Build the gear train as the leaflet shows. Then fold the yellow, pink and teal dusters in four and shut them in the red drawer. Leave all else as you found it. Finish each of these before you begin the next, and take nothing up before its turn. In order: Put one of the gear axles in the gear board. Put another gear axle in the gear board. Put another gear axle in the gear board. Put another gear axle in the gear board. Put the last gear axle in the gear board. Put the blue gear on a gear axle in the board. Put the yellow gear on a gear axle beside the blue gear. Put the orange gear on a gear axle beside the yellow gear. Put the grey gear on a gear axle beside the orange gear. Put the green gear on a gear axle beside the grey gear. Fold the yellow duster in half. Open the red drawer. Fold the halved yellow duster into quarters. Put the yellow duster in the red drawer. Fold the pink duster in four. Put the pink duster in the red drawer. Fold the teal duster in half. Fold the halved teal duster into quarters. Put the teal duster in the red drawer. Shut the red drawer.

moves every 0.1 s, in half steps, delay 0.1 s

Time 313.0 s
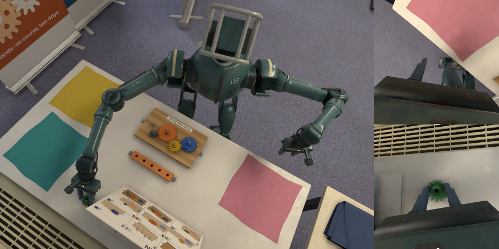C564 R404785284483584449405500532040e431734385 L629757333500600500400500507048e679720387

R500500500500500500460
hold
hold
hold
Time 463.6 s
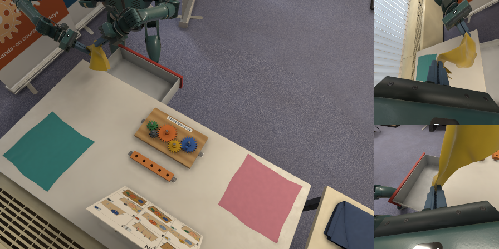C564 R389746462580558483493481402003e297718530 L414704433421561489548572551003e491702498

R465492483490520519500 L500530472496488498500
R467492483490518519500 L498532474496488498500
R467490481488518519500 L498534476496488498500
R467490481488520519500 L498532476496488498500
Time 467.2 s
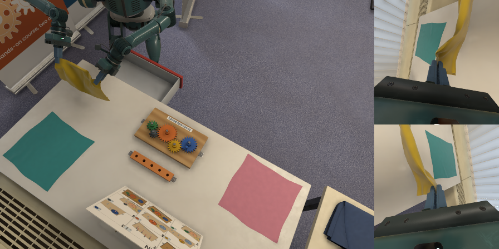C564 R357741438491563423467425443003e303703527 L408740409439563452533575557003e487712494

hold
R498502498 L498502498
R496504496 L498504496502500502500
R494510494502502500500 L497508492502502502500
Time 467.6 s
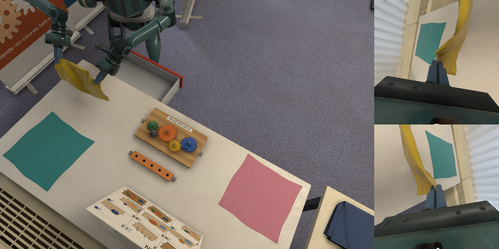C564 R357741438491563423467425443003e303703527 L408740409439563452533575557003e487712494

R493514491504502500500 L497512490504504502500
R489516487504502500500 L495514486504506502500
R487518485504502500500 L493518481506506502500
R487518485504502500500 L493518481506506504500
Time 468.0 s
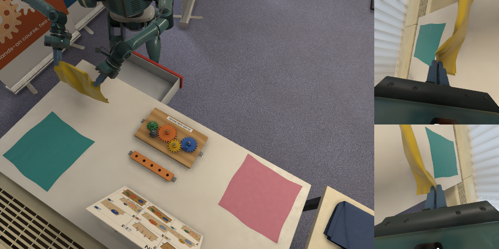C564 R356744436490565424467426441003e303704526 L407743407437563455533574558003e484716493

R487520487504502500500e501514490 L493520483506506504500
R491522489504502502500e499516490 L495520484504504502500
R491522491e503510490 L495522488504504502500
R494522494500502500500 L497522492
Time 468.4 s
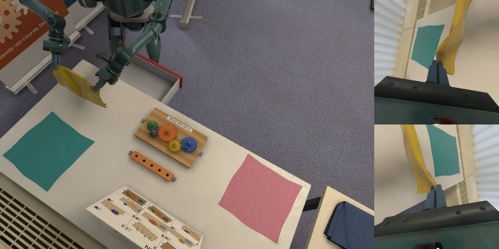C564 R353748433488567427466428440003e304706524 L406747403434564461534572560003e474721493

R498524498 L500524496502502500500
R500526500 L500526498
R500526502 L500526500
R502528504 L502528502
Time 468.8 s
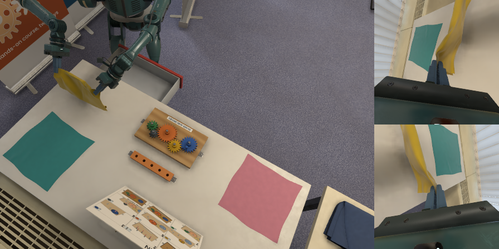C564 R353753433487567427466428440003e304707523 L405752402432564463535572560003e468724493

R504526506 L506526506
R507524511 L507524509
R509524515502500500500 L509524513
R509524515 L509524517
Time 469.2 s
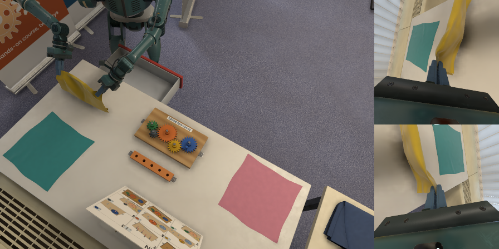C564 R353758434488567427466428440003e303709522 L406757403433564463535572560003e475726492

R509526517 L511524517
R509526519 L511524517
R509524519e494518500 L511524519
R511524517e496522496 L511524519
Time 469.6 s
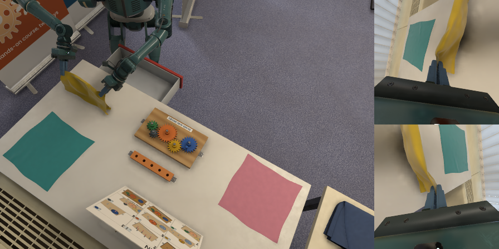C564 R355764438488568427466428439003e303711522 L408763407433564463535572560003e484728492

R511524517 L511524517
R511522519 L511524519
R511522519 L511522519
R513522519 L510522521
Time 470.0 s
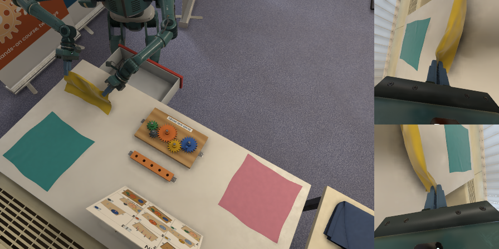C564 R357768441488568427466428439003e302714521 L410768411433564463535572560003e491730492

R513522519 L512522521
R512522521 L513522519
R511522519 L513522519e527498508
R511522519 L510522521
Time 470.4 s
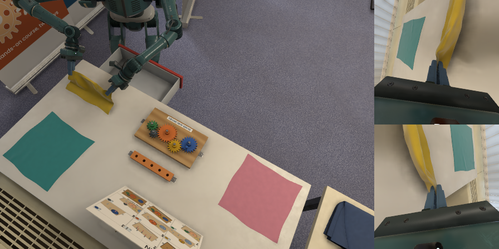C564 R360773446488568427466429439003e303716520 L413772415433564463535572560003e497731493

R510522521 L512520521
R512520521 L510520521
R513520519 L513520519
R513520519 L511520519
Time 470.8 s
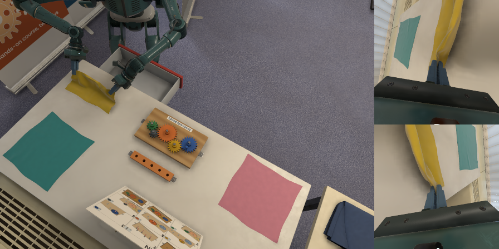C564 R362778450488568427466429439003e303717519 L415777419433564463535572560003e502731495

R511518519 L513518519
R511516519 L511516519
R511514517 L511514519
R509512517 L509512519
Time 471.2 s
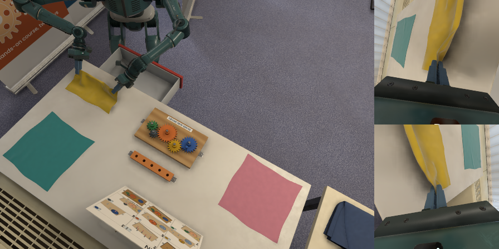C564 R365781454488568428466429439003e304719517 L418781424433564463535572560003e507731496

R511512517 L511512517
R511512517 L511512517
R509510517 L509512517
R509510515e509498491 L509510515
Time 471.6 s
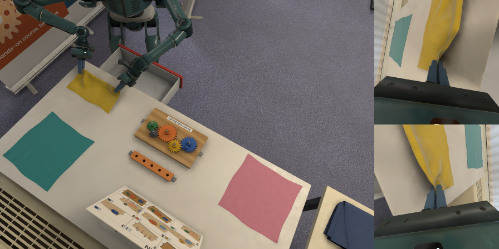C564 R367784458488568427466429439003e305720515 L420783427432564463535572560003e510731497

R507508513 L507508513
R505506508 L505506508
R502504506 L504502504
R502502502 L502502502
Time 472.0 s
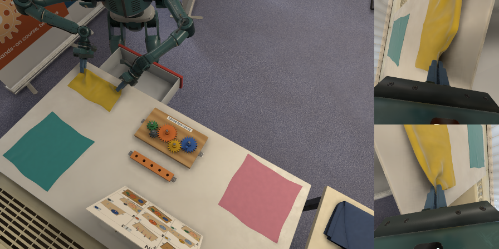C564 R368786460488568428466429439003e306720514 L421785430432564463535572560003e512731499

hold
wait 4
L500498500
hold
hold
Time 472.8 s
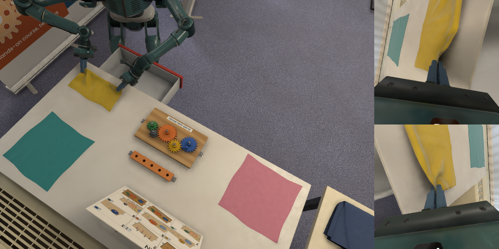C564 R368786461488568428466429439003e306720514 L421785430432564463535572560003e513731499

hold
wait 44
R500498500498500502510 L500500500500500500505
R500496500498500502506 L500498500
R500496500500500500510 L500496500500500500507
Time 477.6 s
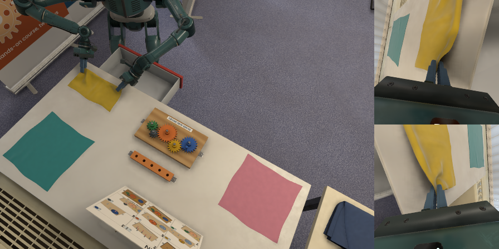C564 R368786461487567427466428439008e307720514 L421785430432564463535572560006e513731499

R500496500 L500494500
R500494502500500500511 L500494502500500500506
R502494504 L502496502
R503494508502500498504 L504496506502500500504
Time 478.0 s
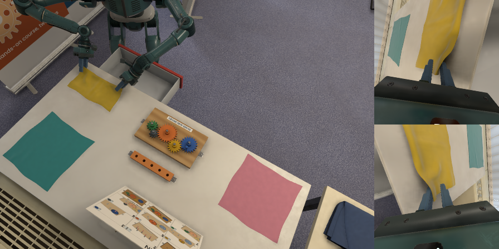C564 R368785461488567427466428439020e306720514 L421784430432564463535572560019e513730499

R505494512 L507496509
R507494519504500498500 L511494513502500498500
R508494523504500498500 L513494517504500496500
R510490525506500496504 L515492519506500496504
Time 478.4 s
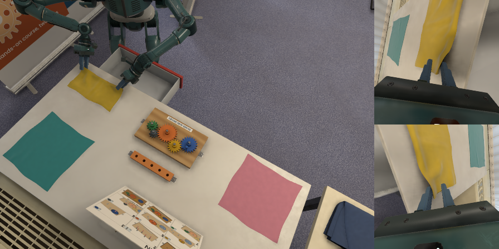C564 R370783464488569429465430438024e306719514 L423783433433565464535571562023e515729500

R510484523508500495500 L516490521508500497500
R510476523513500493503 L516484521510500495500
R508472523517500489500 L515476519513500491500e502466504
R507468517519502487500 L513470517515502489506
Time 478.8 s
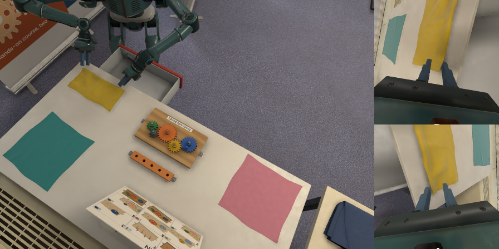C564 R372779469491575434462436433031e305717516 L426780437435569468537565566027e518726501

R503468508519506487500 L509468517515504487500
R500470496517512487505e497478512 L507468515513506485500
R495474484515520485500 L501470514505510484500
R492478473513526485500 L497474514499514482505
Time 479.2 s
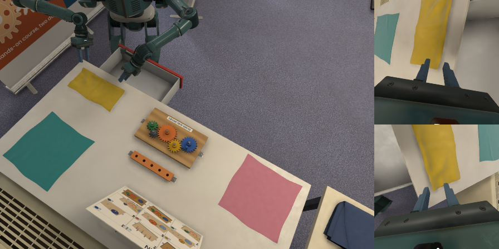C564 R372773470495583445452449428036e303714520 L428773440442578477545555571033e516719502

R491482465513528485500 L491480511494520479500
R489482461511530485505 L487482509488522479503
R489484461511532485500 L487482509486524479500
R489484461511532485500 L487480511488524479503
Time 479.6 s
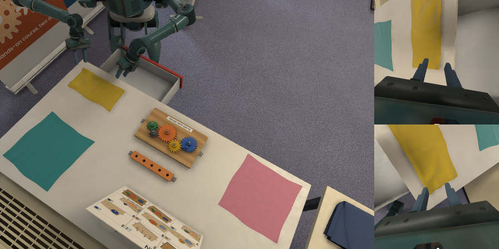C564 R370769462493589454433462436041e305712519 L426769442450584480562551560041e512713501

R489482461511530487500 L487480511488524477500
R489482461511530487505 L487480509486524477503
R489482461509530485500 L487480509486524479500
R491484461509530485500 L487482509488524479500
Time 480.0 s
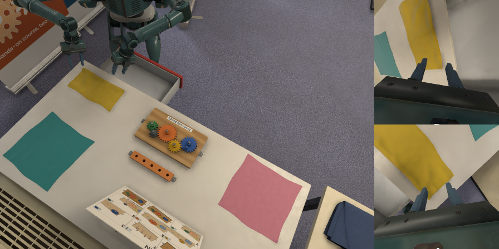C564 R368765454493593463417475451046e308710516 L424765445461590480579544543047e506708500

R491484461511532487500e519486483 L485484509488524479500
R495486461511532487504 L479488508489524481503
R499488462509532489500 L475494506491526483500
R505496464511532489500 L469502506493528483500
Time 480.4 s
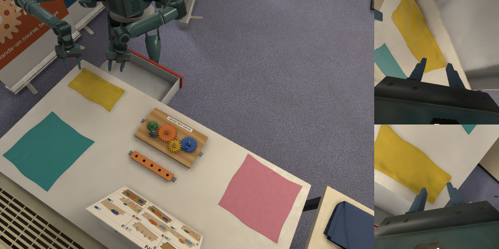C564 R366762446495596472405487470050e312708512 L420761446471593478591534524050e500704499

R511502467511532491500 L468508503495530486500
R517508467511534493500 L464510503495532486500
R521510467508534495500 L464512503495532486500e452504492
R523512468508532495500 L463512505495530486500e452502494
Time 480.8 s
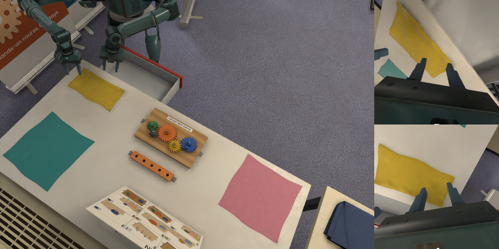C564 R369763439495598481400494494050e319708505 L413763447476595481597524502050e491704497

R521512467511534493500 L464510503495530486500e452504496
R523512468511534493500 L464510501495532488500e452508496
R522510470511534493500 L466512503497532488500
R522510470510534495500 L466512503495530486500
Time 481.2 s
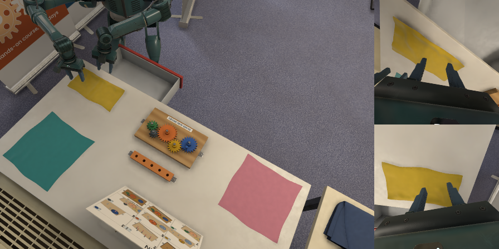C564 R374765432496599489402498518050e328709498 L405765447482597483597514479050e480705496

R523512468508532495500 L464510501495530486500
R520512469508530495500 L466510501495528488500
R518510473508528495500 L472508502497526490500
R516506481506522496500 L478506502497520492500
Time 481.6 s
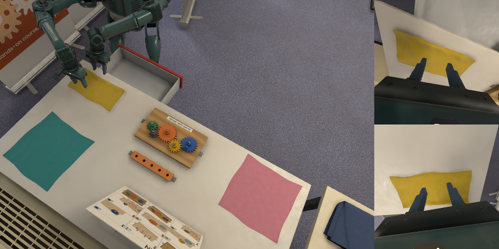C564 R378768425498600497409500540050e339712492 L398767448488598483591504458050e470708496

R511504487504514496500 L486504501498512494500
R505502490502508498500 L492502499498506496500
L496502500
R500500500
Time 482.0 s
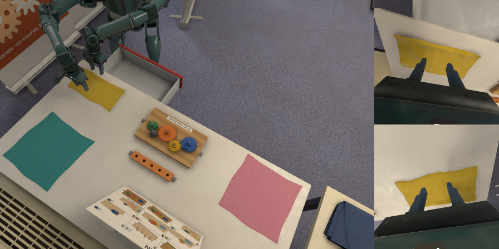C564 R380768423500600500413500549050e345714490 L395768448490598483587500451050e465709497

hold
hold
R500504500 L502504498
R502510500 L502508498
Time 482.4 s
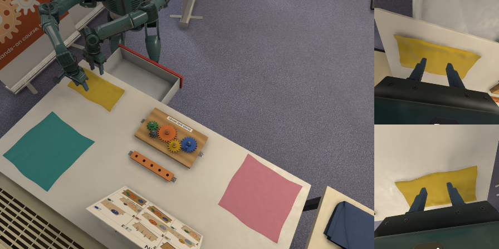C564 R380768423500600500413500549050e345714490 L395768448490598483587500451050e464709497

R504520500 L502518496
R506526502 L502526496498500502500
R508536505 L502534494
R508540505502500498500 L503538492498500502500
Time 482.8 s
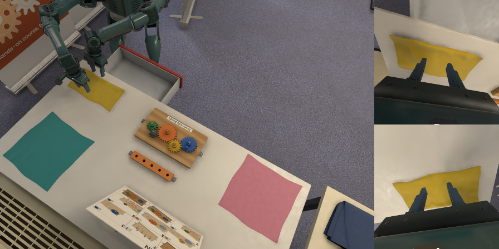C564 R381773423500600500413500549050e345715489 L396772447490598482587500451050e465711496

R510542503 L503542492498500502500
R510542503 L505540492498500502500
R510536505 L504536494498500502500
R506532504 L502530496
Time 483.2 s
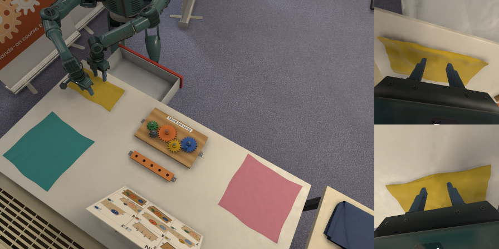C564 R383782424501600501413500549050e345719489 L397781446489597481587500451050e466715495

R504522502 L502520496498500500500
R502514500 L502512496
R502506500502500500500 L500506498
hold
